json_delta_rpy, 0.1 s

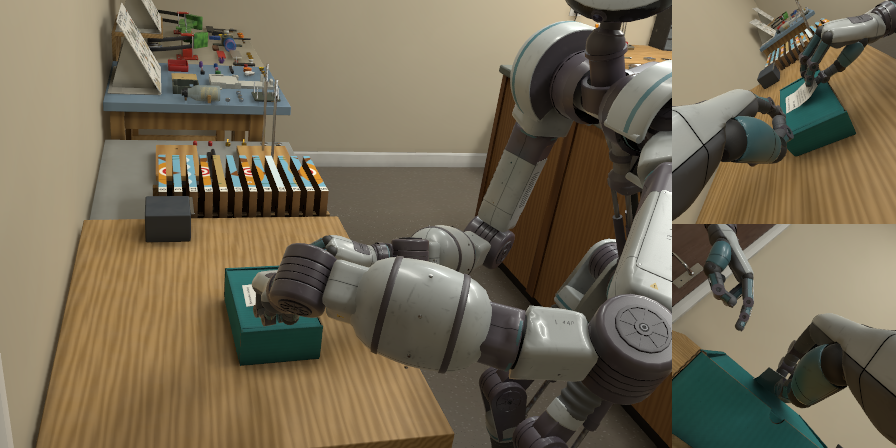R 681 9 913, 84 -6 -54, 54 17 83, 0, tips 22 50 153, 30 68 154, 6 66 154. L 761 209 928, 4 -18 -98, -20 96 -18, 0, tips 44 -96 117, 40 -136 149, 7 -49 81. Base. Camera 949 1169 1610, -25 -87 -43, -97 24 9

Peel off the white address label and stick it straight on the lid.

{"left": {"position": {"x": 1.6, "y": -20.2, "z": -3.2}, "rotation": {"roll": 0.7, "pitch": 0.1, "yaw": 0.5}}}
